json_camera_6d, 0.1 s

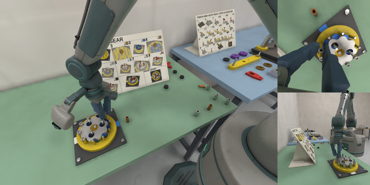R -155 99 538, 3 73 68, -47 61 -64, 15. Camera 499, -4 -72 -69
{"arm": {"position": [-0.155, 0.099, 0.538], "rotation": [0.882, 0.302, -0.362, -0.470, 0.609, -0.639], "gripper": 0.015}}

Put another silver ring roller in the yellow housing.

{"arm": {"position": [-0.154, 0.101, 0.540], "rotation": [0.882, 0.301, -0.363, -0.471, 0.611, -0.637], "gripper": 0.009}}
